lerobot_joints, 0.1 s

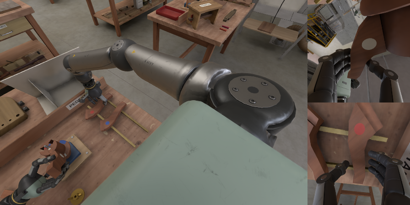R joints 81 7 -113 40 -67 12 108, 663 -147 829, 0 -1 -100, 94 33 0, 48, tips 0 -33 145, 23 32 147, 0 32 147, -23 32 147. L joints 35 55 -83 83 18 78 -62, 424 147 968, -9 -95 31, 86 8 50, 34, tips 0 25 145, 23 -26 147, 0 -26 147, -23 -27 147. Torso joints 791. Base. Head -46 56. Camera 105 -50 1506, 38 -40 -83, -72 -69 0
{"right_j1.pos": 81.2, "right_j2.pos": 7.0, "right_j3.pos": -113.1, "right_j4.pos": 40.5, "right_j5.pos": -67.2, "right_j6.pos": 11.7, "right_j7.pos": 108.2, "right_grip.pos": 38, "right_thumb_x.pos": 0.0, "right_thumb_y.pos": -33.3, "right_thumb_z.pos": 145.2, "right_index_x.pos": 23.0, "right_index_y.pos": 32.0, "right_index_z.pos": 146.6, "right_middle_x.pos": 0.0, "right_middle_y.pos": 32.0, "right_middle_z.pos": 146.6, "right_ring_x.pos": -23.0, "right_ring_y.pos": 32.0, "right_ring_z.pos": 146.6, "left_j1.pos": 34.7, "left_j2.pos": 55.3, "left_j3.pos": -82.8, "left_j4.pos": 83.4, "left_j5.pos": 18.4, "left_j6.pos": 78.3, "left_j7.pos": -62.4, "left_grip.pos": 27, "left_thumb_x.pos": 0.0, "left_thumb_y.pos": 25.3, "left_thumb_z.pos": 144.7, "left_index_x.pos": 23.0, "left_index_y.pos": -25.5, "left_index_z.pos": 146.9, "left_middle_x.pos": 0.0, "left_middle_y.pos": -26.1, "left_middle_z.pos": 146.9, "left_ring_x.pos": -23.0, "left_ring_y.pos": -26.7, "left_ring_z.pos": 147.2, "t1.pos": 791.4, "forward.pos": 0.0, "left.pos": 0.0, "turn_left.pos": 0.0, "pan.pos": -46.1, "tilt.pos": 56.2}

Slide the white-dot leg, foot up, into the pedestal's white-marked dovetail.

{"right_j1.pos": 79.5, "right_j2.pos": 5.8, "right_j3.pos": -113.7, "right_j4.pos": 37.8, "right_j5.pos": -65.9, "right_j6.pos": 11.8, "right_j7.pos": 107.3, "right_grip.pos": 38, "right_thumb_x.pos": 0.0, "right_thumb_y.pos": -33.2, "right_thumb_z.pos": 145.3, "right_index_x.pos": 23.0, "right_index_y.pos": 31.9, "right_index_z.pos": 147.1, "right_middle_x.pos": 0.0, "right_middle_y.pos": 31.9, "right_middle_z.pos": 147.1, "right_ring_x.pos": -23.0, "right_ring_y.pos": 31.9, "right_ring_z.pos": 147.1, "left_j1.pos": 34.7, "left_j2.pos": 55.3, "left_j3.pos": -82.7, "left_j4.pos": 83.3, "left_j5.pos": 18.4, "left_j6.pos": 78.3, "left_j7.pos": -62.4, "left_grip.pos": 31, "left_thumb_x.pos": 0.0, "left_thumb_y.pos": 30.3, "left_thumb_z.pos": 144.7, "left_index_x.pos": 23.0, "left_index_y.pos": -29.0, "left_index_z.pos": 146.9, "left_middle_x.pos": 0.0, "left_middle_y.pos": -29.1, "left_middle_z.pos": 146.9, "left_ring_x.pos": -23.0, "left_ring_y.pos": -29.7, "left_ring_z.pos": 147.2, "t1.pos": 791.6, "forward.pos": -0.1, "left.pos": 0.0, "turn_left.pos": 0.0, "pan.pos": -46.1, "tilt.pos": 56.2}
